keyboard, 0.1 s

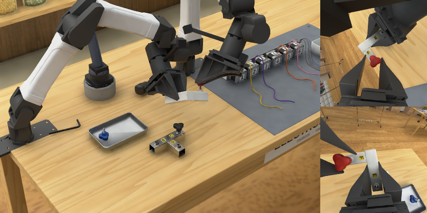R 69 841 1172, 27 45 -85, -82 -35 -44, 25. L 120 809 1203, -40 75 -52, 23 63 74, 40. Camera 986, 1 60 80, 100 -2 0

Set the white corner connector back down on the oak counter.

R> x10 L> f1 i1 e9 l8
